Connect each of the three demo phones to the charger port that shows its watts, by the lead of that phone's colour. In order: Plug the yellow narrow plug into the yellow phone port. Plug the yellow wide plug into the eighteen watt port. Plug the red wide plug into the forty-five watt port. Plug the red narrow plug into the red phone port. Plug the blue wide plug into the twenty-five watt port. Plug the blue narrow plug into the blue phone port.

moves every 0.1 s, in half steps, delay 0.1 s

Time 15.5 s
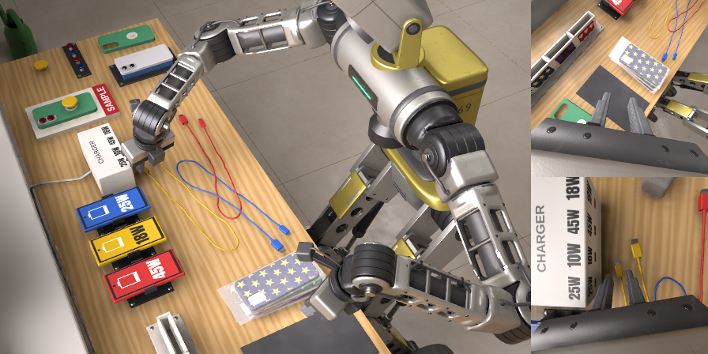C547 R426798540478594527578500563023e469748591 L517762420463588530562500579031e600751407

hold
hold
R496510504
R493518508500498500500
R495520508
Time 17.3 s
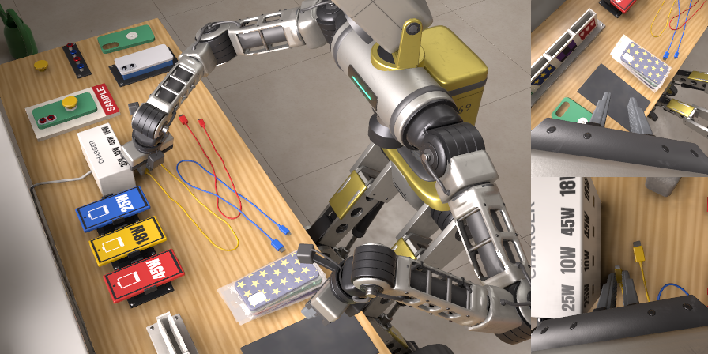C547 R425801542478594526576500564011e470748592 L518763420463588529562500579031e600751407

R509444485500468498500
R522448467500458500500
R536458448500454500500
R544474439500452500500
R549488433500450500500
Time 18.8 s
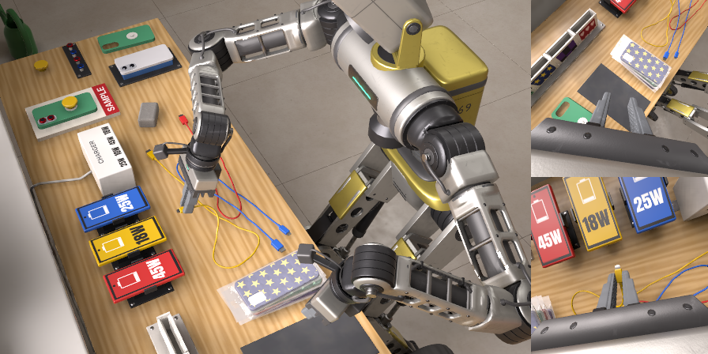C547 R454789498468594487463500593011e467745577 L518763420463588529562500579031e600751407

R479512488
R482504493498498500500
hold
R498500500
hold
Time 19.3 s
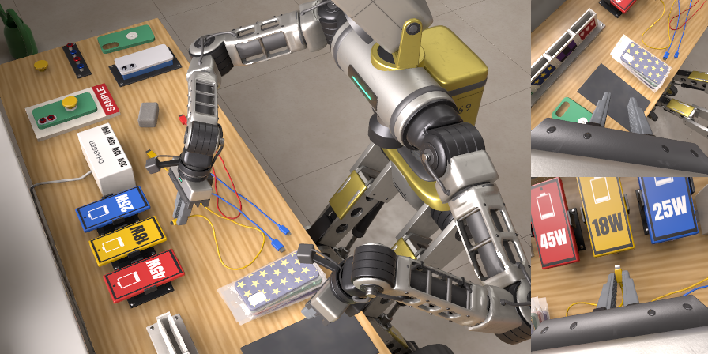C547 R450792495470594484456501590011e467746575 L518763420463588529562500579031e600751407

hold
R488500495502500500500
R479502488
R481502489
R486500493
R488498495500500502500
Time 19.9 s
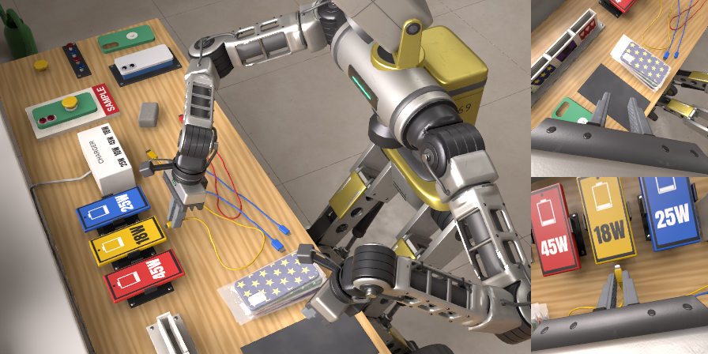C547 R447793493470594485456500590011e467745573 L518763420463588529562500579031e600751407

R490500495
R486500495500500502500
R482500493498500504500 L500500500
R477500490498500506500
R471500488
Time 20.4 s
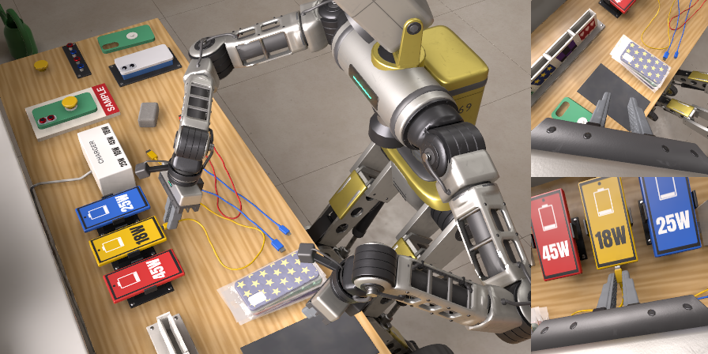C547 R445792492469594485455500590011e467745572 L518762420463588529562500579031e600751407

R471500488495500508500
R479500491
hold
hold
R488500495496500504500
R496500498498500502500
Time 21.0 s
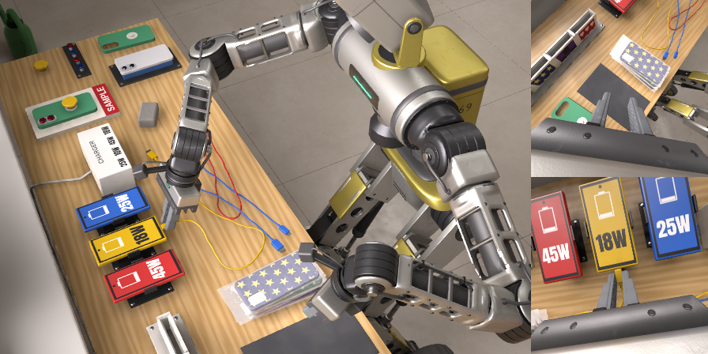C547 R444793492469594486455499589011e467745571 L518762420463588529562500579031e600751407

R500500500
R502500500
R502500500498500500500
hold
hold
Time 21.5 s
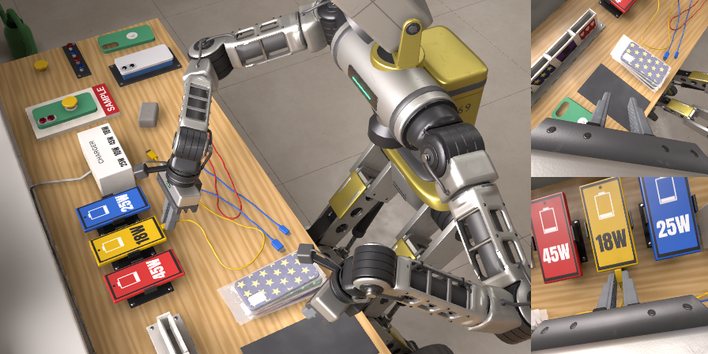C547 R444793492469594485455499589011e467745572 L518762420463588529562500579031e600751407

R502500500500500500517
hold
hold
hold
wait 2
R505482508500500500504
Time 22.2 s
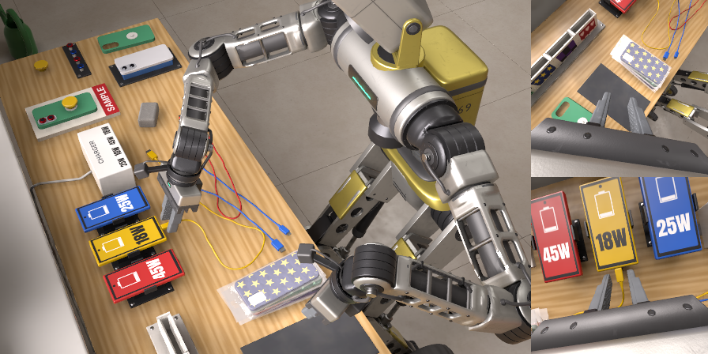C547 R444793492469594485455500589028e467745572 L518762420463588529562500579031e600751407

R509466519500502500500
R502466532500512500500
R495478546500524498500
R488486561500534498500
R483492571502544500500
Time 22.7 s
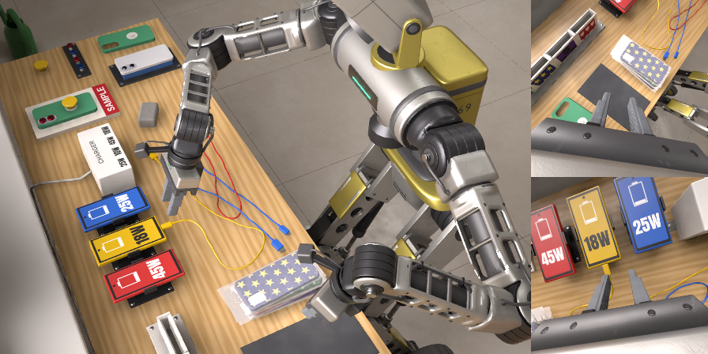C547 R445786500468594489467500594032e467743577 L518762420463588529562500579031e600751407

R481496577502548500500
R478500579500550500500
R478500581500552500500
R478500581502552500500e505494542
R478500581502550500500
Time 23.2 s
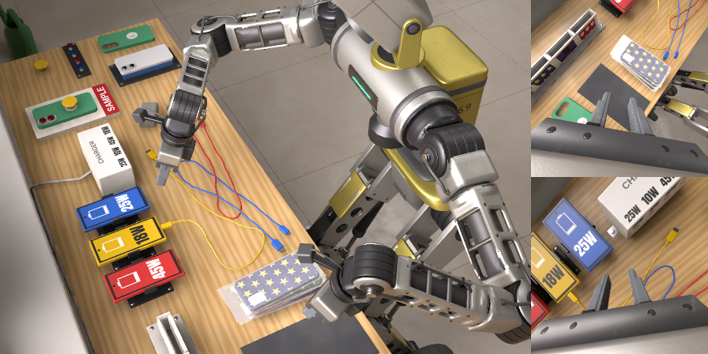C547 R439785522466594505514500599032e468743589 L518762420463588529562500579031e600751407

R478502579500550500500
R478508579500552498500
R479514577500550498500
R481524569502548500500
R482534559502546500500
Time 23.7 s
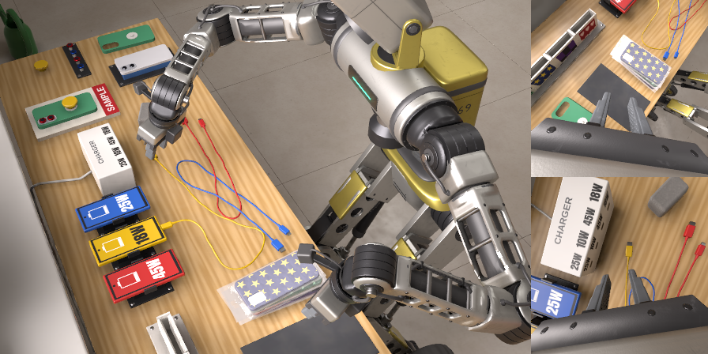C547 R433787544473594520559500581032e470743600 L518762420463588529562500579031e600751407

R485540541500536500500
R488538525500526500500
R493532514500514500500
R496524506
R498514504
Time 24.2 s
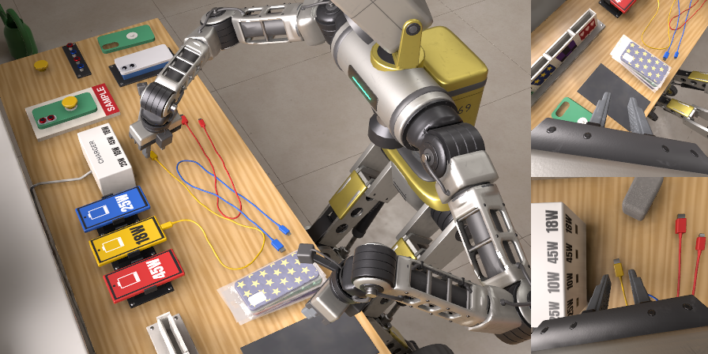C547 R430797552479594527578499563032e472746603 L518762420463588529562500579031e600751407

hold
hold
hold
R496508500500498502500
R494518504
R496520506
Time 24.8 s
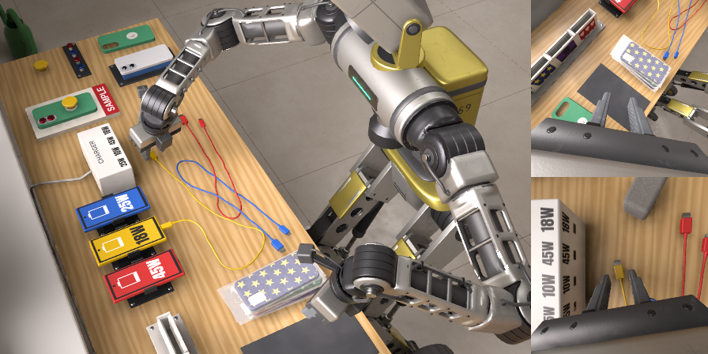C547 R429799553478594526577500564032e473747603 L518762420463588529562500579031e600751407

R496516504
R498508502
hold
R500500500500500500468
hold
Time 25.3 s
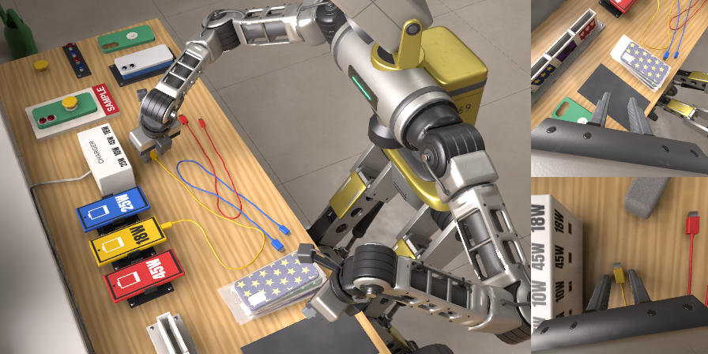C547 R428802553478594526577500564032e473748603 L518762420463588529562500579031e600751407

hold
hold
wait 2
R500484500500496500500
R500470500500490500500
R498464500500478500500
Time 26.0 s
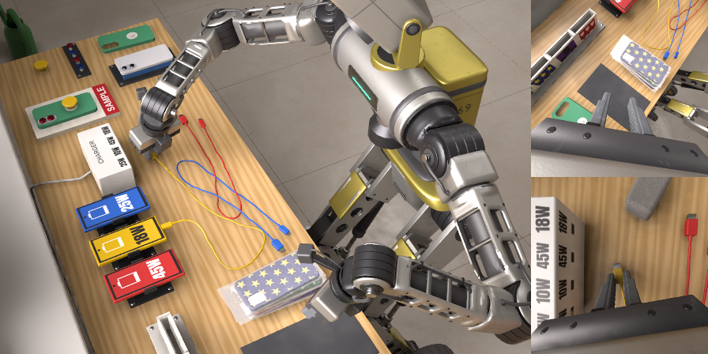C547 R428800553477594526575500566015e473748604 L518762420463588529562500579031e600751407

R498464500500468500500
R498460506500460500500
R497460512500454500500
R497462520500450500500
R496470528500450500500
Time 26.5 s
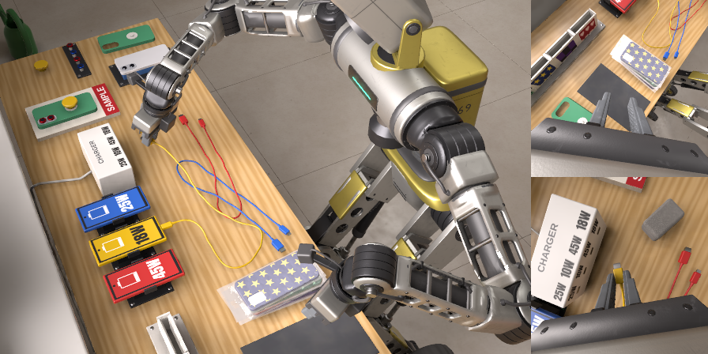C547 R428789555469594516547500588015e474742610 L518762420463588529562500579031e600751407

R497482536500450500500
R497490542500450500500
R497498544500450500500
R497504542500450500500
R493510540500450500500
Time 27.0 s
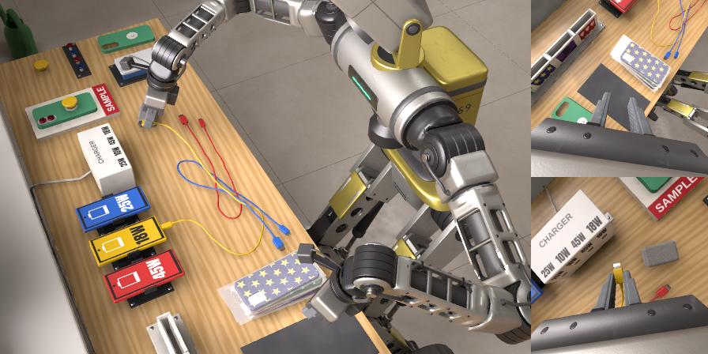C547 R427786566465594500501500600015e483737625 L518762420463588529562500579031e600751407

R492518534500452500500
R489526517500456500500
R486530501500460500500
R484526493502472500500
R483520489500484500500
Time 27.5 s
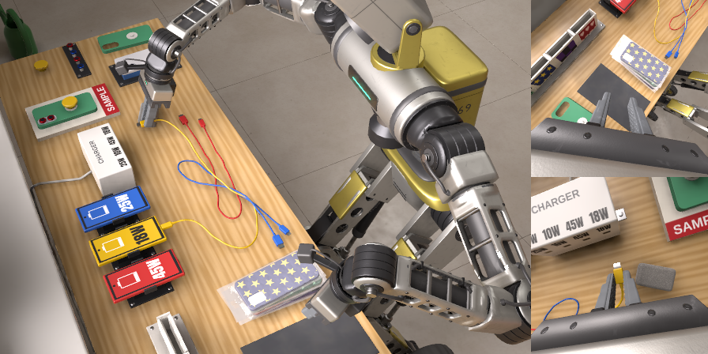C547 R424792571468594486460500592015e490736632 L518762420463588529562500579031e600751407

R481510489500492500500
R484504493
R492500495
Re496492498
R498498500
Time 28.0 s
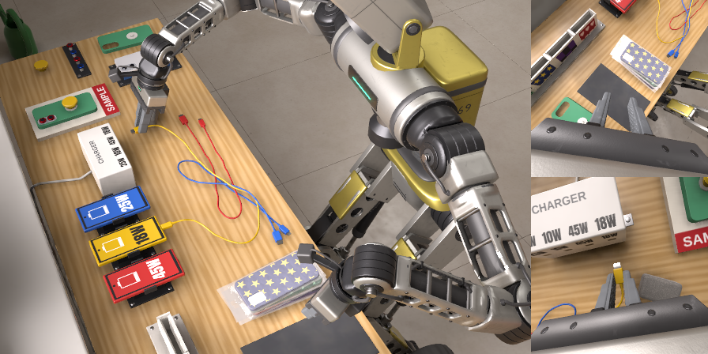C547 R420794569469594485456500590015e487737629 L518762420463588529562500579031e600751407

hold
hold
hold
R481502491
R461502481
R463500481500498498500
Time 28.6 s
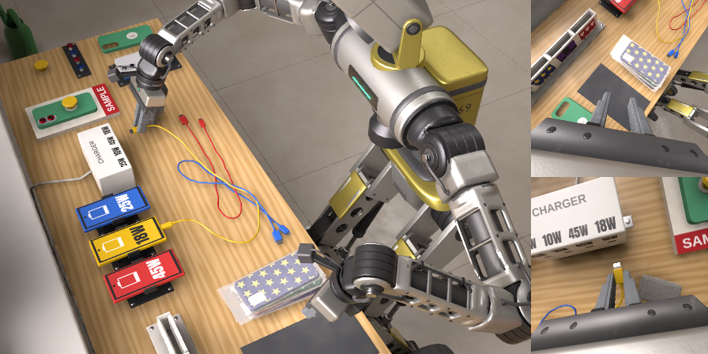C547 R417794567469594485456500590015e484738626 L518762420463588529562500579031e600751407

R477500488
R484500493
R486500495500500502500
R488498495
R490498495
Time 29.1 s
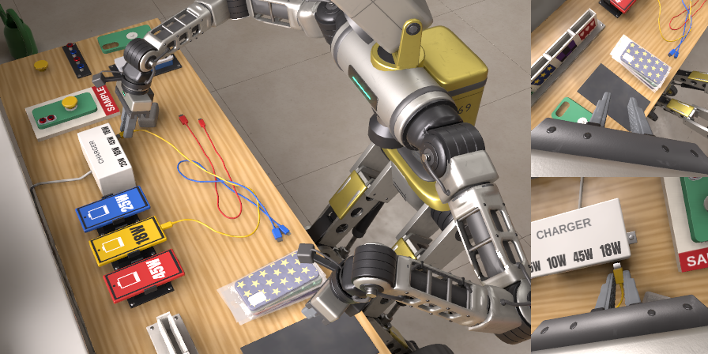C547 R412794565470594485455500589015e481739622 L518762420463588529562500579031e600751407

R488500493
R483500491498500502500
R479500488498500504500
R475500488498500506500
R479500489
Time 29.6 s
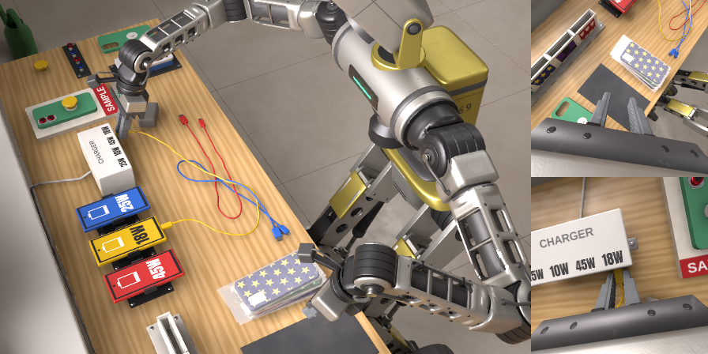C547 R409794564470594485455500589015e479739620 L518762420463588529562500579031e600751407

hold
hold
R488500493498500506500
R498502498498500502500
R502502500
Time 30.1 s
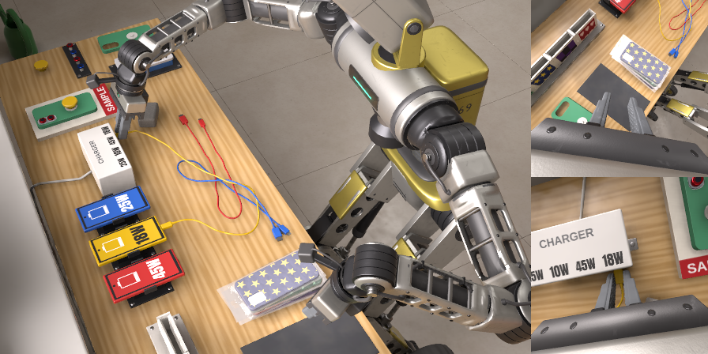C547 R409794564470594485455500589015e479739620 L518762420463588529562500579031e600751407

R504502500
R504502500500500500500
hold
hold
R504500500500500498514
hold
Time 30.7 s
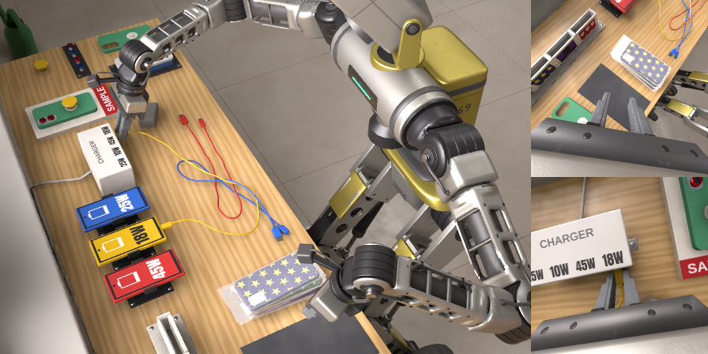C547 R409794564469594484455500589015e480739620 L518762420463588529562500579031e600751407

R502500500
hold
hold
hold
R508482505500500500503
R517464509500502500500
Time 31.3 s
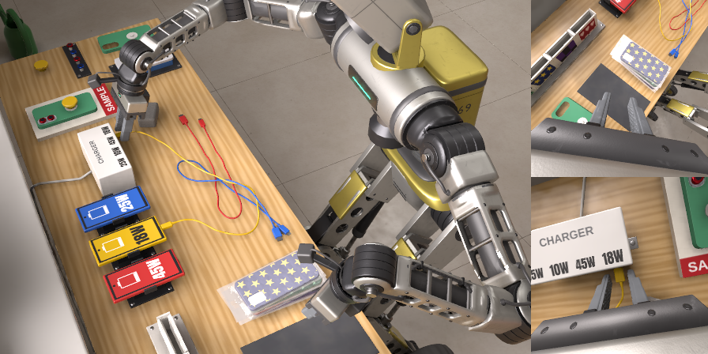C547 R410794564470594484455500589030e480739620 L518762420463588529562500579031e600751407

R525466512500512500500
R529478512500524500500
R533484512500534500500
R537488515500544500500
R541494517500550500500
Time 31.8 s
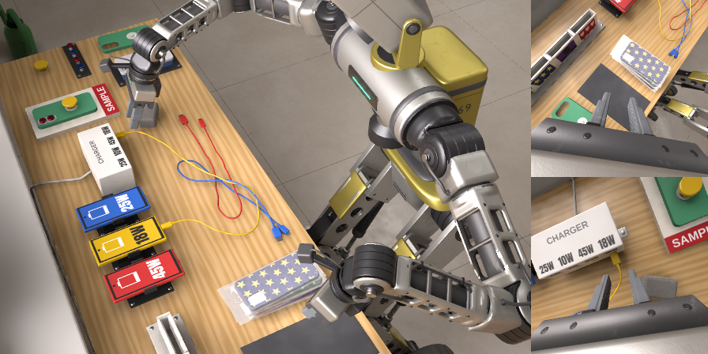C547 R418786567467594491475500597032e483736626 L518762420463588529562500579031e600751407

R543496519500550498500
R545496519500552498500
R545498517500552500500
R545502517500552500500
R545502519500552500500
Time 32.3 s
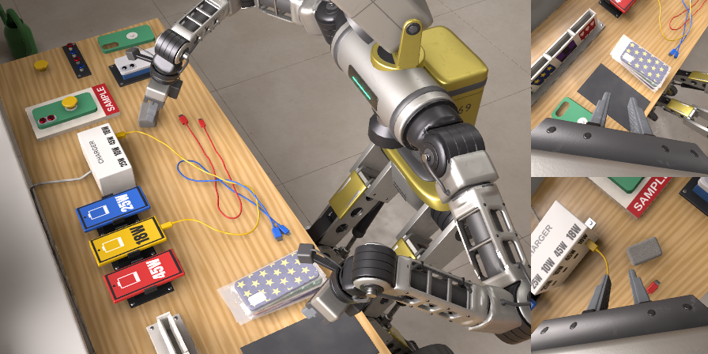C547 R431785573467594509529501596032e487735629 L518762420463588529562500579031e600751407

R545504519500552498500
R545508519500552498500
R543514521500552500500
R541520521502552500500e502502502
R531528520502550498500e496502496
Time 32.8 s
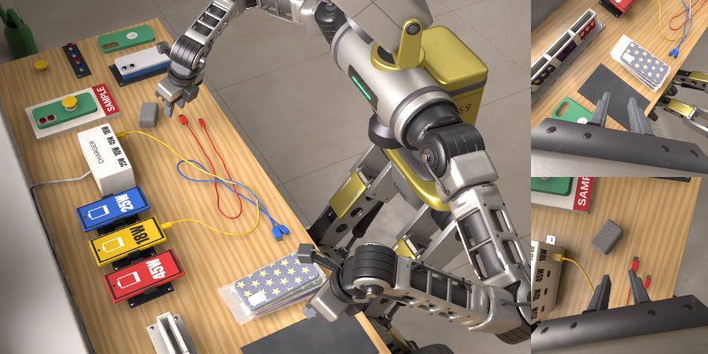C547 R442787578474594523567501574032e488736630 L518762420463588529562500579031e600751407

R521530519500546500500
R511532517500538500500
R503532512500528500500
R497528508500516500500
R497522508
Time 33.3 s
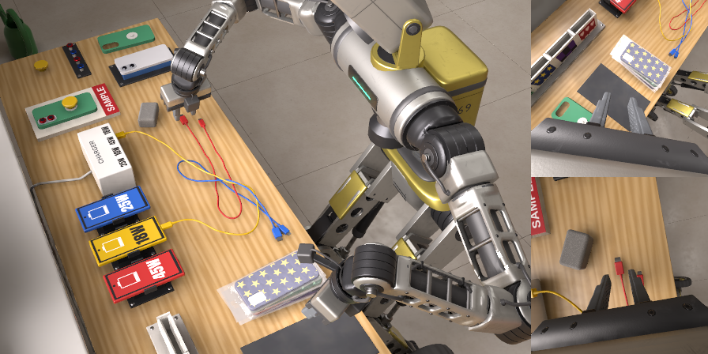C547 R446796582484594531589500545032e487738629 L518762420463588529562500579031e600751407

R498512506
hold
hold
hold
R498508504498498500500
R496518506
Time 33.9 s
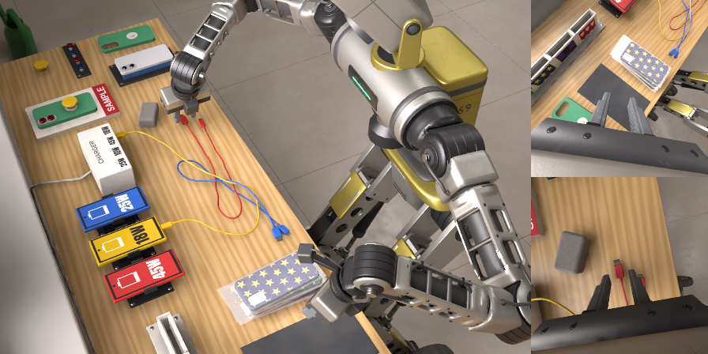C547 R446798583484594531589500545032e488739630 L518762420463588529562500579031e600751407

R497520508
R498514504
R498508504
hold
R500500500
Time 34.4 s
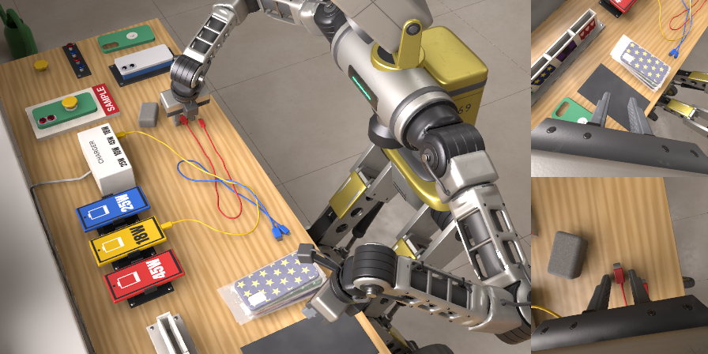C547 R445802585484594530589500545032e488739630 L518762420463588529562500579031e600751407

R500500500500500500468
hold
hold
hold
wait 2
R500484500500496500500
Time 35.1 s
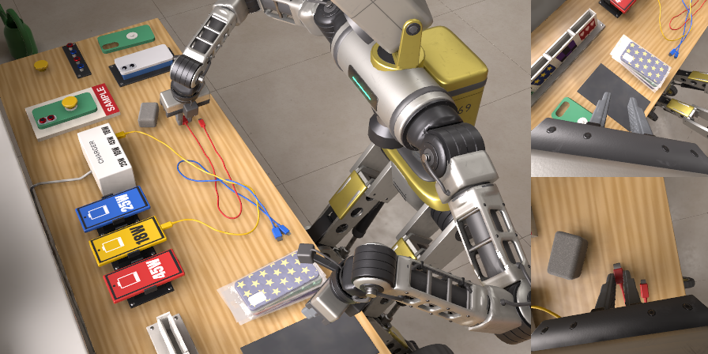C547 R445802585484594530589500545015e488739630 L518762420463588529562500579031e600751407

R500470498500490500500
R498466498500478500500
R496466498500466498500
R492464493500458498500
R491462487500452500500
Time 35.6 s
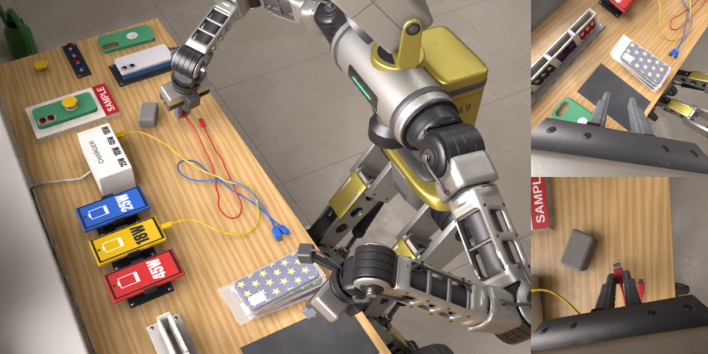C547 R444795584480594527580500559015e490737632 L518762420463588529562500579031e600751407

R485464481500450500500
R482470475498450500500
R478478468498450500500
R476486464500450500500
R475494460500450502500
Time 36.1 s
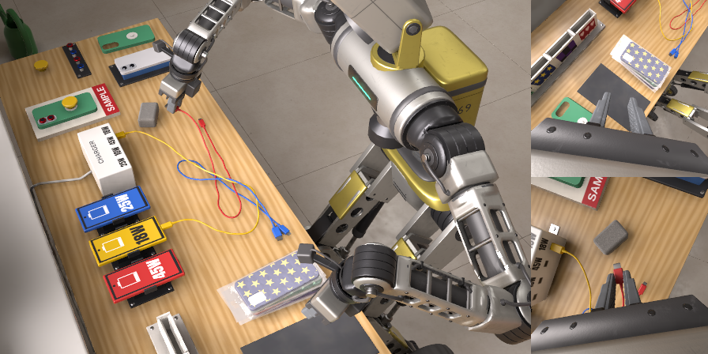C547 R439786577469594513540500592015e490734633 L518762420463588529562500579031e600751407

R475498460500450502500
R477502462500450500500
R477506462500450500500
R476512464498450500500
R478520468498450500500e491502489
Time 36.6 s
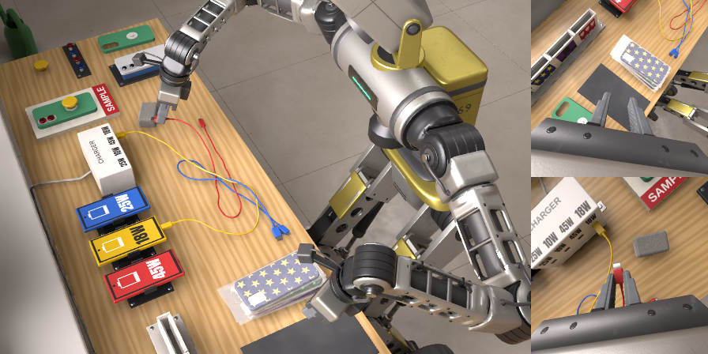C547 R433786566466594498493500600015e487736630 L518762420463588529562500579031e600751407

R482526477500454500500e494498496
R483526485500460502500e496502496
R483524489500470500500e496512494
R483518489500482500500e493512489
R485512491500492500500e491504489
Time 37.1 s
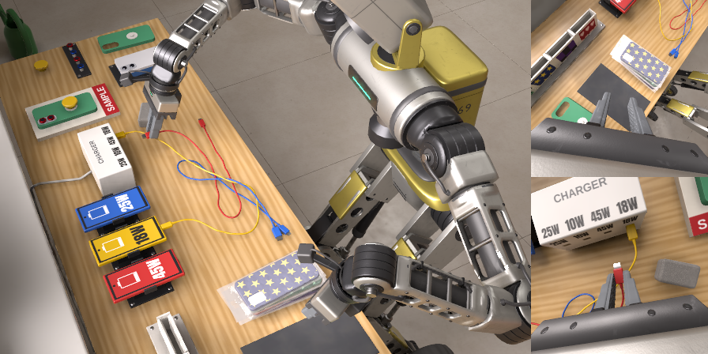C547 R428792561469594486459500591015e486737628 L518762420463588529562500579031e600751407

R486504493e491502489
R490498495
hold
hold
hold
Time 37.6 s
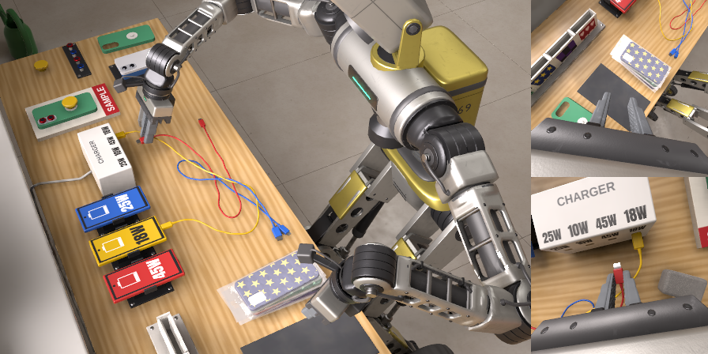C547 R425794560470594485455500590015e484738626 L518762420463588529562500579031e600751407

hold
R477500490
R457500483500500502500
R461500483
R477500488
R484500493
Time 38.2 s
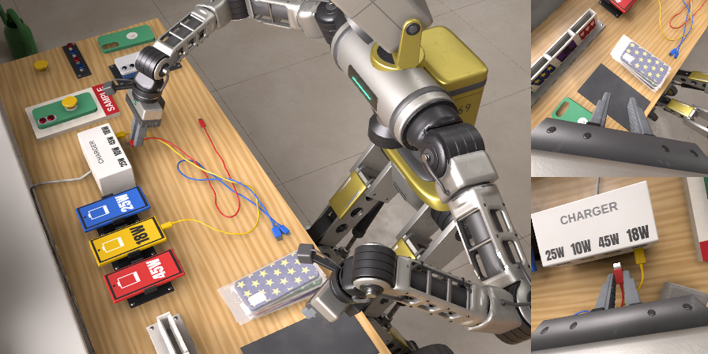C547 R418794557469594485455500590015e480739621 L518762420463588529562500579031e600751407

R488500495
R490498495
R490498493
R486500493
R483500491500500504500
